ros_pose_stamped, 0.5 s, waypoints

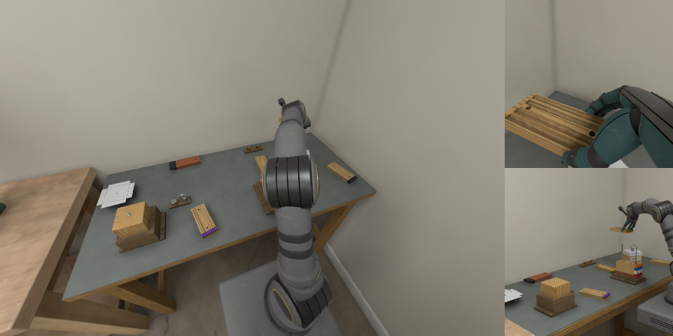R 569 -267 248, 60 0 -80, -1 -100 0, 52, tips 13 8 105, 18 72 105, 4 72 105. Base. Camera 18 130 631, 68 -24 -69, -34 -94 0
pose: {position: {x: 0.5687, y: -0.2666, z: 0.2482}, orientation: {x: 0.948, y: -0.002, z: 0.318, w: 0.001}}
gripper: {position: 0.0518}
thumb: {thumb_x: 0.0132, thumb_y: 0.0078, thumb_z: 0.1047}
index: {index_x: 0.0176, index_y: 0.0719, index_z: 0.1053}
middle: {middle_x: 0.0039, middle_y: 0.0725, middle_z: 0.1048}
base: {forward: 0.0000, left: 0.0000, turn_left: 0.000}

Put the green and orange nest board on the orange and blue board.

pose: {position: {x: 0.5671, y: -0.2653, z: 0.2495}, orientation: {x: 0.948, y: -0.002, z: 0.318, w: 0.002}}
gripper: {position: 0.0369}
thumb: {thumb_x: 0.0152, thumb_y: 0.0428, thumb_z: 0.0957}
index: {index_x: 0.0170, index_y: 0.0480, index_z: 0.1013}
middle: {middle_x: 0.0040, middle_y: 0.0615, middle_z: 0.1029}
base: {forward: -0.1093, left: 0.0835, turn_left: -0.001}
